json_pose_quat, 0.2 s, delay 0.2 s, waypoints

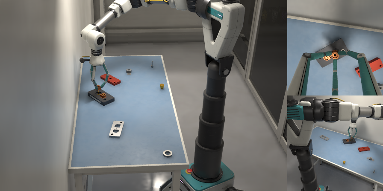R 506 -418 920, 0 0 -100, -72 -69 0, 24, tips 0 -19 199, 16 9 199, -15 9 199. Base. Camera 1281 1504 2113, -42 -75 -52, -88 48 1
{"arm": {"position": [0.506, -0.418, 0.920], "rotation": [0.001, -0.919, 0.394, -0.002], "gripper": 0.024, "thumb": [0.000, -0.019, 0.199], "index": [0.016, 0.009, 0.199], "middle": [-0.015, 0.009, 0.199]}, "base": [0.000, 0.000, 0.000]}

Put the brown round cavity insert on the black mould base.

{"arm": {"position": [0.505, -0.419, 0.910], "rotation": [0.000, -0.919, 0.393, -0.003], "gripper": 0.009, "thumb": [0.000, -0.009, 0.196], "index": [0.003, 0.001, 0.194], "middle": [-0.002, 0.000, 0.194]}, "base": [0.000, 0.000, 0.001]}
